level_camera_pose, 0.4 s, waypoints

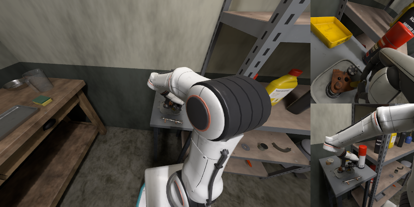R 136 568 526, 0 100 1, 99 0 13, 1, tips 24 49 155, 26 81 157, 9 61 103, -14 57 91, -30 56 82. Base. Camera 616, 0 70 71, 100 0 0
R534642381500600501599500513001t500500500i500500500m500500500r500500500l500500500 B500500500

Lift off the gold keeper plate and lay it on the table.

R534638381500600501599500513000t501509496i501493496m500499493r500501494l501501495
